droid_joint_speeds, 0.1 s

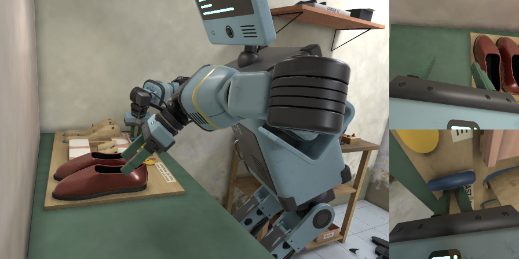R joints 102 65 -82 116 -115 97 -52, 461 -389 30, 6 -31 -95, 98 21 0, 20. L joints 147 58 -116 139 -125 74 90, 489 236 167, 66 2 -75, 4 -100 0, 78. Torso joints 371. Base. Camera 485 849 423, -23 -94 -26, -97 21 11

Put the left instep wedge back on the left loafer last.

[0.07, 0.01, 0.06, 0.07, 0.08, 0.12, 0.02, 0.82, 0.00, 0.01, 0.00, 0.01, 0.00, 0.00, 0.00, 0.29, 0.000, 0.000, 0.000, 0.00]
